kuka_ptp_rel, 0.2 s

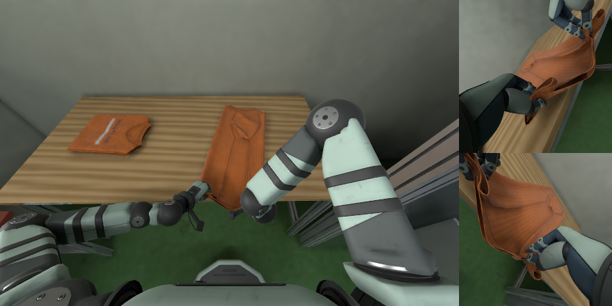R joints 111 -1 45 131 64 42 39, 384 -76 69, 0 0 -100, 100 1 0, 0, tips 12 30 104, 18 39 105, 3 41 106, -11 39 102. L joints 52 57 89 134 3 55 -102, 406 90 70, 22 -14 -96, -86 43 -26, 0, tips 15 -34 104, 19 -47 106, 4 -47 104, -10 -42 102. Torso joints 763. Base. Head 0 52. Camera 130 1 689, 61 0 -79, 0 -100 0

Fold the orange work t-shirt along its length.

R: PTP_REL {A1 1.39, A2 1.54, A3 0.78, A4 0.59, A5 -1.12, A6 -1.71, A7 -2.15}
L: PTP_REL {A1 6.21, A2 -2.25, A3 1.77, A4 0.03, A5 18.96, A6 0.50, A7 18.35}
L: GRIP(0.0)
L: SET_thumb({thumb_x 0.8, thumb_y -2.9, thumb_z -1.4})
L: SET_index({index_x -0.2, index_y 1.3, index_z -0.8})
